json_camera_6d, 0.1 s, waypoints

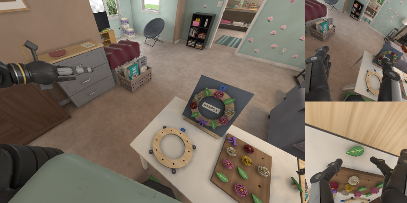R 737 390 512, -18 65 74, -24 70 -68, 70, tips 0 -45 145, 23 102 129, 0 43 147, -23 103 129. L -305 -123 447, 49 -27 83, 86 4 -50, 126, tips 0 76 145, 23 -74 147, 0 -74 147, -23 -74 147. Base. Camera 709, 0 -68 -73
{"right": {"position": [0.737, 0.390, 0.512], "rotation": [0.956, 0.293, -0.031, -0.236, 0.699, -0.675], "gripper": 0.070, "thumb": [0.000, -0.045, 0.145], "index": [0.023, 0.102, 0.129], "middle": [0.000, 0.043, 0.147], "ring": [-0.023, 0.103, 0.129]}, "left": {"position": [-0.305, -0.123, 0.447], "rotation": [-0.100, -0.963, -0.251, 0.863, 0.042, -0.503], "gripper": 0.126, "thumb": [0.000, 0.076, 0.145], "index": [0.023, -0.074, 0.147], "middle": [0.000, -0.074, 0.147], "ring": [-0.023, -0.074, 0.147]}, "base": [0.000, 0.000, 0.000]}

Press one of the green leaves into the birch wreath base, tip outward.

{"right": {"position": [0.737, 0.396, 0.516], "rotation": [0.975, 0.221, 0.038, -0.134, 0.713, -0.689], "gripper": 0.070, "thumb": [0.000, -0.045, 0.145], "index": [0.023, 0.103, 0.129], "middle": [0.000, 0.043, 0.147], "ring": [-0.023, 0.103, 0.129]}, "left": {"position": [-0.305, -0.123, 0.446], "rotation": [-0.100, -0.962, -0.252, 0.863, 0.042, -0.504], "gripper": 0.126, "thumb": [0.000, 0.076, 0.145], "index": [0.023, -0.074, 0.147], "middle": [0.000, -0.074, 0.147], "ring": [-0.023, -0.074, 0.147]}, "base": [0.000, 0.000, 0.000]}
